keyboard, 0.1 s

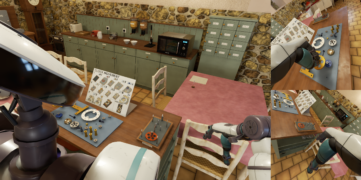R 384 586 511, 0 100 -1, -21 1 98, 119, tips 21 -14 152, 30 130 154, 6 130 155. L -551 686 994, -1 100 0, -99 -1 -14, 1, tips 21 -46 153, 34 -67 155, 9 -68 154. Base. Camera 837, 2 50 86, 100 -3 0

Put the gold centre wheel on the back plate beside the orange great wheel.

L> d21 r6 s5 e1 x1
